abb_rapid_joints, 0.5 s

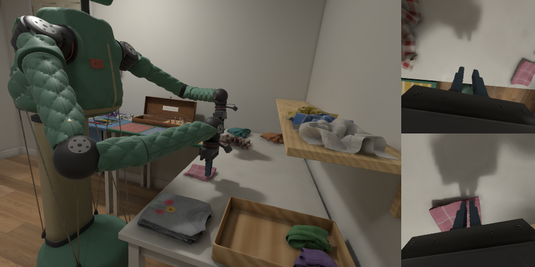R joints 50 26 -68 99 -125 97 68, 716 -10 811, 0 0 -100, -6 -100 0, 8. L joints 39 63 -49 117 -113 81 45, 680 355 916, 17 -14 -98, -2 -99 14, 20. Torso joints 751. Base. Camera 931 -849 1213, -29 92 -25, 94 32 8
T_ROB_R: MoveAbsJ [49.7,25.7,-67.8,99.1,-125.4,96.7,67.6], vmax, fine, tool0;
T_ROB_R: g_MoveTo 7.7;
T_ROB_L: MoveAbsJ [39.4,63.1,-49.1,117.1,-112.9,80.9,44.9], vmax, fine, tool0;
T_ROB_L: g_MoveTo 19.9;
Set_torso [750.7];
Set_base [0.0,0.0,0.0];

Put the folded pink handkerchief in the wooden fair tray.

T_ROB_R: MoveAbsJ [51.0,24.7,-67.7,102.2,-125.9,99.2,70.8], vmax, fine, tool0;
T_ROB_R: g_MoveTo 28.4;
T_ROB_L: MoveAbsJ [39.3,63.1,-49.1,117.1,-112.9,80.9,44.9], vmax, fine, tool0;
